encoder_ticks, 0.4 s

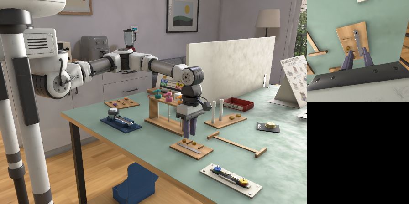R joints -16 96 94 106 85 85 -2, 627 -297 921, -1 0 -100, -100 -3 1, 28. Torso joints 657. Base. Camera -53 -832 1317, 65 70 -30, 73 -68 -1
1871,3143,3114,3255,3010,3013,2026,28,657,0,0,2048

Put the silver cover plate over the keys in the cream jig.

1871,3137,3123,3255,3018,3008,2027,28,657,0,0,2048
